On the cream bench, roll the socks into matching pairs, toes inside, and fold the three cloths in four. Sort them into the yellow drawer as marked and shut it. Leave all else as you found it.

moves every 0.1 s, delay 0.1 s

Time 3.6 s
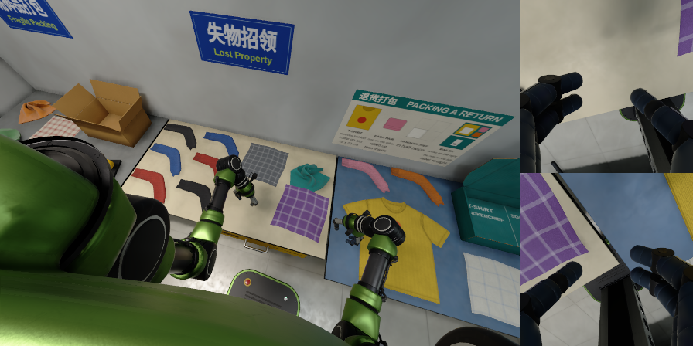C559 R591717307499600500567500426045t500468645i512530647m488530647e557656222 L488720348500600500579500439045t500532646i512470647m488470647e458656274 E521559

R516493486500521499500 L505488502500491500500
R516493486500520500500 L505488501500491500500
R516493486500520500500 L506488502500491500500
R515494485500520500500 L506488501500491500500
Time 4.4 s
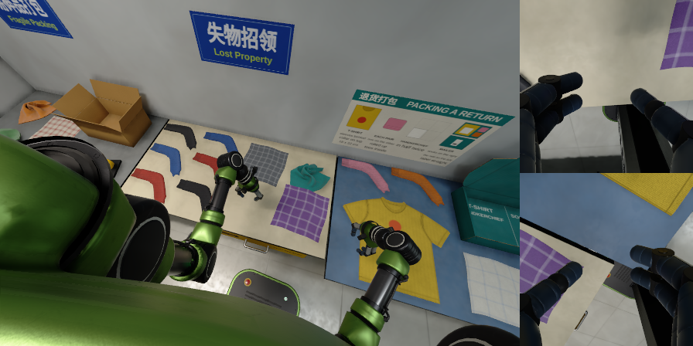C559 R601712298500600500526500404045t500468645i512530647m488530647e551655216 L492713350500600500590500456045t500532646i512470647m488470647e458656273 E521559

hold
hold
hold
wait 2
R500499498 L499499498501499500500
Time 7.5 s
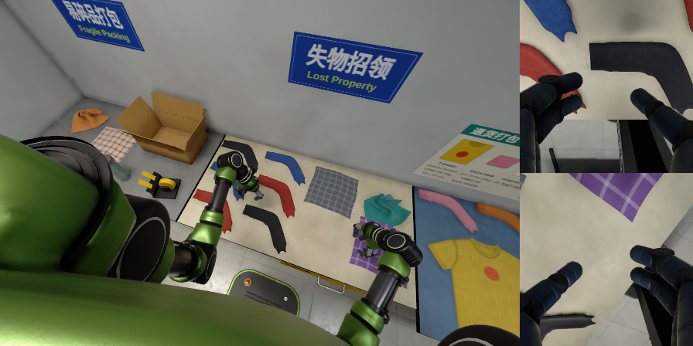C559 R602712298500600500524500403045t500468645i512530647m488530647e550655215 L492712350500600500591501458045t500532646i512470647m488470647e458656273 E521559

B505565506
B506562506
B505559505
B505556505
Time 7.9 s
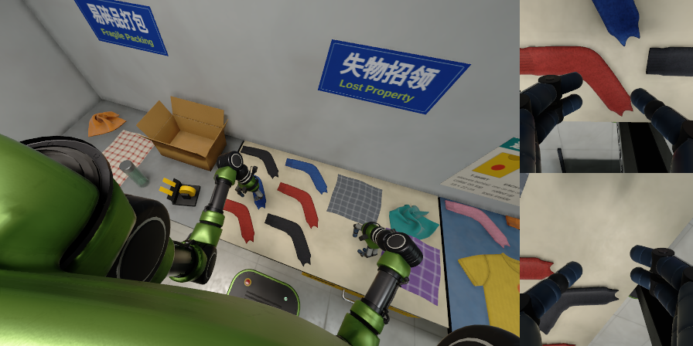C559 R602712298500600500524500403045t500468645i512530647m488530647e551655215 L492712350500600500591500458045t500532646i512470647m488470647e458656273 E521559

L501499498500500500500 B504552504
B504548504
L501499498 B503543504
B503538503
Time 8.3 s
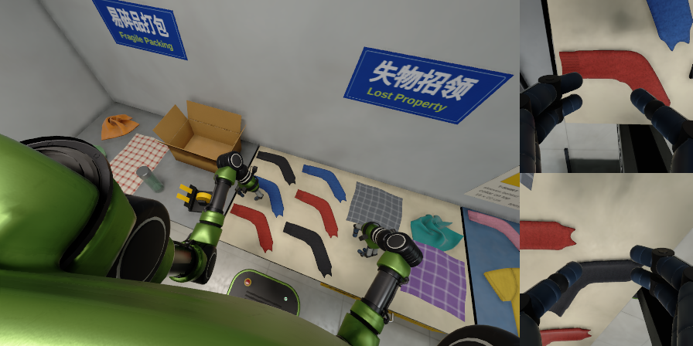C559 R602712297500600500524500403045t500468645i512530647m488530647e551655214 L492712349500600500591500458045t500532646i512470647m488470647e458656272 E521559

B503532503
B503526502
B502520502
B501514501
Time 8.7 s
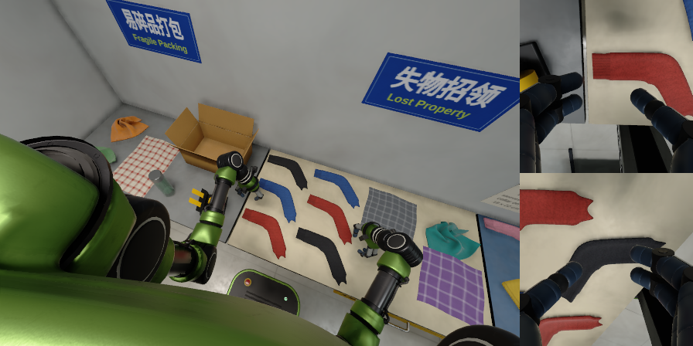C559 R603712297500600500524500403045t500468645i512530647m488530647e551655214 L493712350500600500591500458045t500532646i512470647m488470647e459656272 E521559

R501500498 B500508501
hold
hold
hold
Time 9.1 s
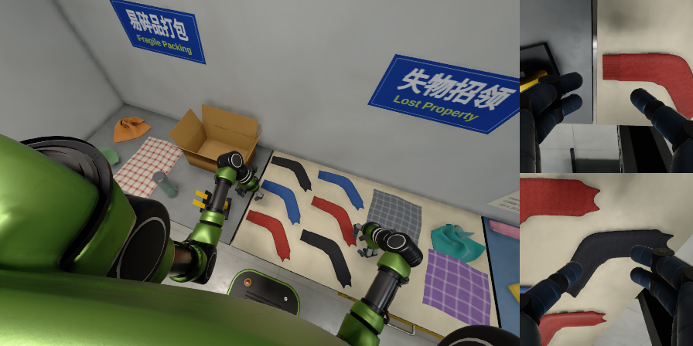C559 R602712297500600500524500403045t500468645i512530647m488530647e551655214 L492712350500600500591500458045t500532646i512470647m488470647e458656272 E521559

hold
hold
hold
hold
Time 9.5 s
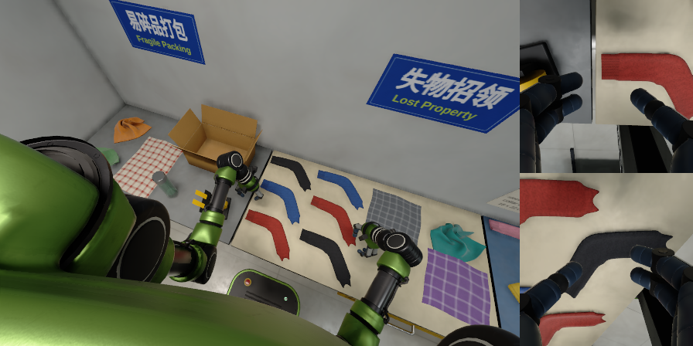C559 R602712298500600500524500403045t500468645i512530647m488530647e550655215 L492712350500600500591500458045t500532646i512470647m488470647e457656273 E521559

hold
hold
E499500
E486502
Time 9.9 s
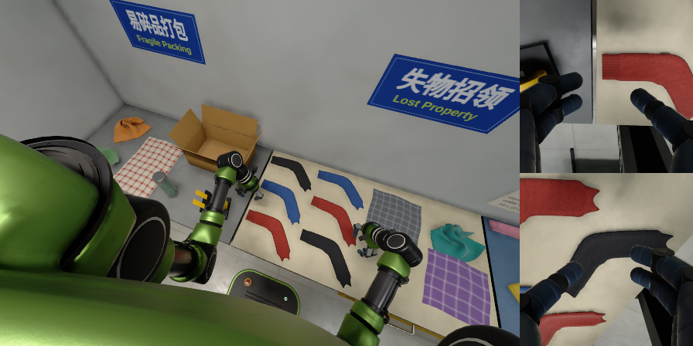C559 R602712298500600500524500403045t500468645i512530647m488530647e550655215 L492712350500600500591500458045t500532646i512470647m488470647e458656273 E521559

E460506
E433511
E421513
E433511
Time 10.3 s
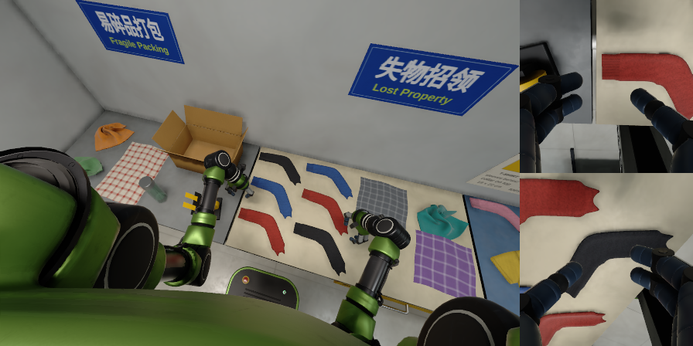C560 R593712310500600500537500407045t500468645i512530647m488530647e552655221 L477712348500600500595500470045t500532646i512470647m488470647e453656267 E513560

hold
hold
hold
hold
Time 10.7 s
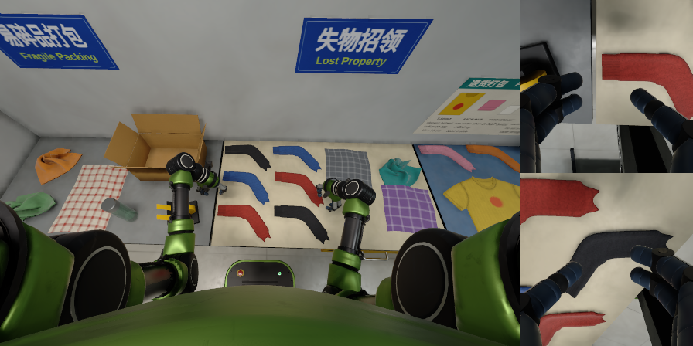C562 R573711329500600500557500418045t500468645i512530647m488530647e554654233 L452711339500600500600500492045t500532646i512470647m488470647e447655255 E500562

hold
hold
hold
B503500500
B513498500
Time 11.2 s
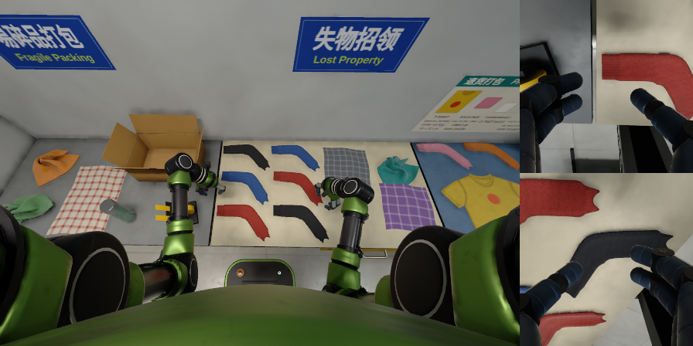C562 R573711330500600500557500418045t500468645i512530647m488530647e554654234 L451711339500600500600500493045t500532646i512470647m488470647e447655255 E500562

B526497500
B537495500
B540495500
B535496500
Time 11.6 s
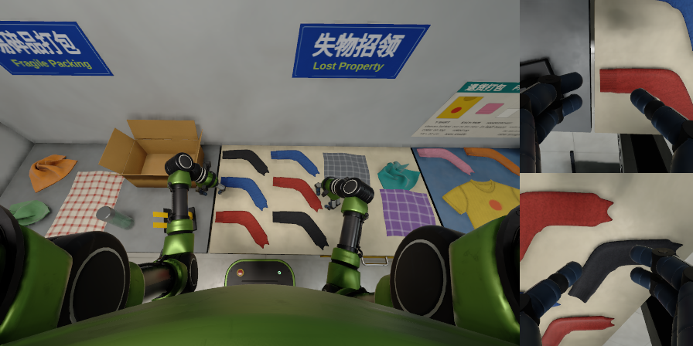C562 R573711331500600501557500418045t500468645i512530647m488530647e554655234 L451711341500600501600500493045t500532646i512470647m488470647e447655255 E500562

B523497500
hold
hold
hold
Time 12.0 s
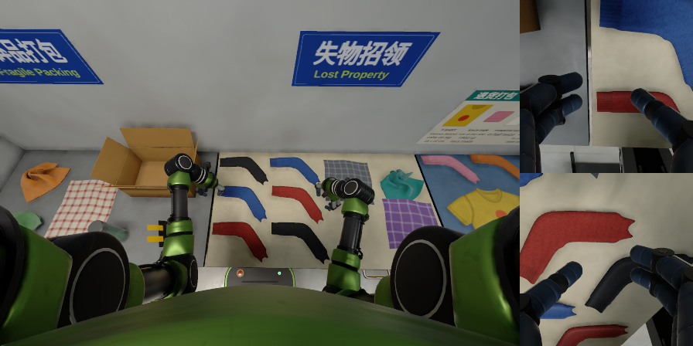C562 R572711327500600499557500418045t500468645i512530647m488530647e553654229 L451711336500600500600500493045t500532646i512470647m488470647e446655250 E500562

hold
hold
hold
hold
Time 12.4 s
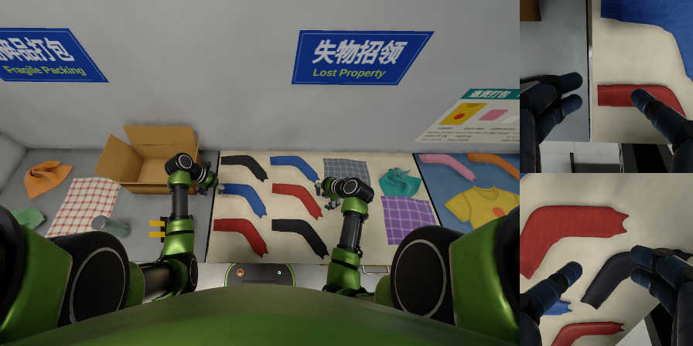C562 R573711331500600500557500418045t500468645i512530647m488530647e554655236 L451711340500600501600500493045t500532646i512470647m488470647e447655257 E500562

hold
hold
hold
hold
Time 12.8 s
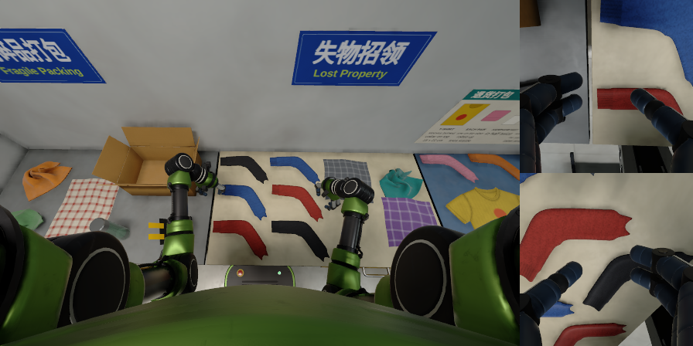C562 R573711329500600500557500418045t500468645i512530647m488530647e554654233 L451711339500600500600500493045t500532646i512470647m488470647e447655254 E500562

hold
hold
R500503500 L500503500
R500509499e500509500 L500509499e500509500
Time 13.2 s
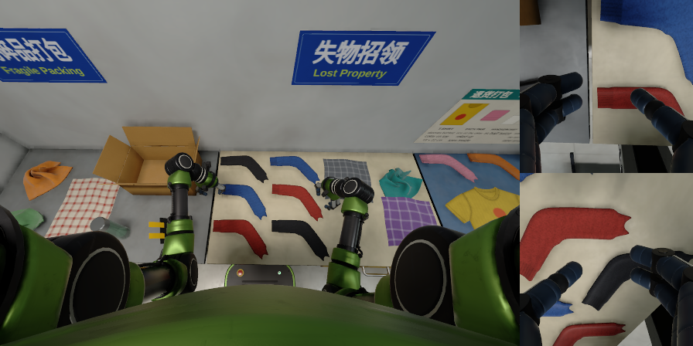C562 R573711330500600500557500418045t500468645i512530647m488530647e554654234 L451711339500600500600500493045t500532646i512470647m488470647e447655255 E500562

R500518498e500518500 L500518498e500518500
R500526498e500525500 L500526498e500525500
R500530498e500526500 L500530498e500526500
R500529499e500526500 L500529499e500526500
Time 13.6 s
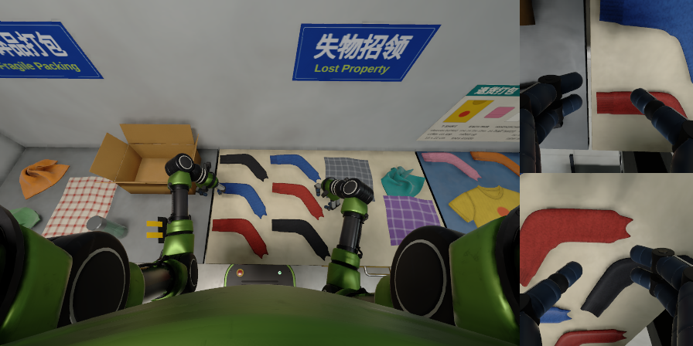C562 R573712330500600500557500418045t500468645i512530647m488530647e554653234 L451712339500600500600500493045t500532646i512470647m488470647e447654255 E500562

R500527500e500526501 L500527499e500526501
R500525500e500526501 L500525500e500526501
R500522499e500526500 L500522499e500526500
R500516498e500524500 L500515499e500524500
